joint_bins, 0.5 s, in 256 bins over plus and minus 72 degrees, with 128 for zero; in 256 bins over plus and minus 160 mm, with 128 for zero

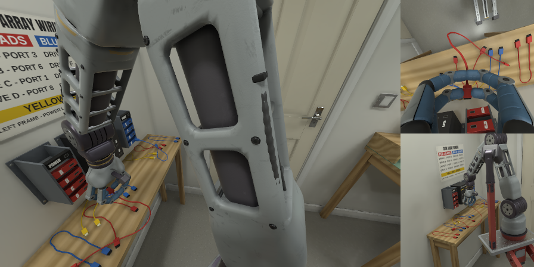R joints -20 13 125 1 36 -96, 691 152 1000, 10 5 -99, -43 90 0, 0, tips 18 -5 130, 18 4 130, -18 14 131, -18 -14 130. Torso joints 419. Base. Camera 276 132 1414, 65 -56 -51, -65 -76 0

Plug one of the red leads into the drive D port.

127 147 107 130 132 107 1 128 128 128 128 128 128 128 128 128 128 128 128 128 128 128 128
